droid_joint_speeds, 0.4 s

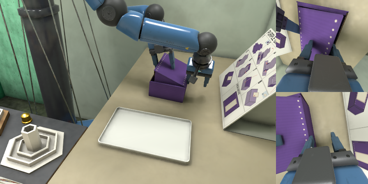R joints -10 31 50 28 -75 -83, 602 -17 68, 3 47 -88, 100 -6 1, 59. L joints -33 3 99 -8 -87 -61, 459 11 100, 29 -2 -96, -96 5 -29, 61. Torso joints 761. Base. Camera 546 -811 483, -20 82 -54, 96 26 4

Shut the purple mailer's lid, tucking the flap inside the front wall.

[0.00, -0.01, 0.03, 0.00, -0.01, 0.01, 0.36, -0.05, -0.10, 0.10, 0.01, -0.04, 0.05, 0.15, 0.000, 0.000, 0.000, 0.000]
